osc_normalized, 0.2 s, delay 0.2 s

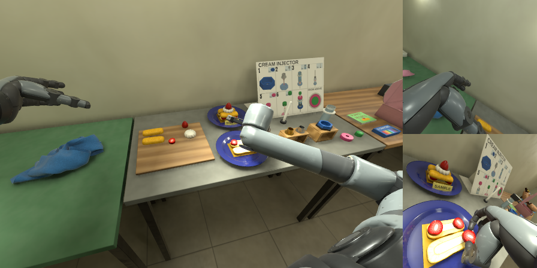R 498 -425 50, 2 -1 -100, 51 -86 1, 12, tips 17 25 107, 26 65 109, 6 44 73, -13 41 65. L 573 112 332, 49 -70 -52, -84 -55 -5, 96, tips 17 13 122, 29 -106 123, 6 -107 125, -18 -107 121. Base. Head -23 39. Camera 129 -34 503, 71 -31 -63, -40 -92 0

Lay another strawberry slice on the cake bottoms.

[0.000, -0.001, -0.029, 0.000, 0.000, 0.000, 0.73, -0.001, -0.008, 0.002, 0.000, 0.019, 0.005, 0.000, 0.000, 0.008, 0.001, 0.000, 0.008, 0.000, 0.000, 0.000, 0.000, 0.000, 0.000, -1.00, 0.000, 0.000, 0.000, 0.000, 0.000, 0.000, 0.000, 0.000, 0.000, 0.000, 0.000, 0.000, 0.000, 0.000, 0.000, 0.000, 0.000]
